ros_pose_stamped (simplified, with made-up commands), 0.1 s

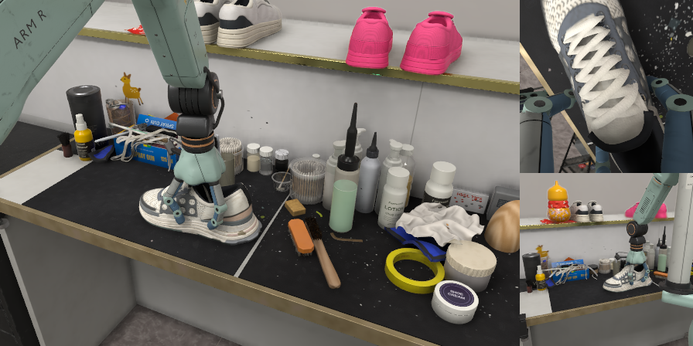R 296 444 41, 0 0 -100, 100 -5 0, 82, tips 0 -44 147, 60 29 147, -35 10 146. Camera 164 -267 548, 29 82 -50, 95 -33 1
pose: {position: {x: 0.2955, y: 0.4443, z: 0.0412}, orientation: {x: 0.723, y: 0.691, z: 0.003, w: 0.001}}
gripper: {position: 0.0819}
thumb: {thumb_x: 0.0000, thumb_y: -0.0445, thumb_z: 0.1468}
index: {index_x: 0.0595, index_y: 0.0293, index_z: 0.1472}
middle: {middle_x: -0.0347, middle_y: 0.0097, middle_z: 0.1457}

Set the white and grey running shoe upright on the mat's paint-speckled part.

pose: {position: {x: 0.2953, y: 0.4443, z: 0.0412}, orientation: {x: 0.723, y: 0.691, z: 0.003, w: 0.000}}
gripper: {position: 0.1264}
thumb: {thumb_x: 0.0000, thumb_y: -0.0751, thumb_z: 0.1458}
index: {index_x: 0.0730, index_y: 0.0408, index_z: 0.1467}
middle: {middle_x: -0.0648, middle_y: 0.0327, middle_z: 0.1461}
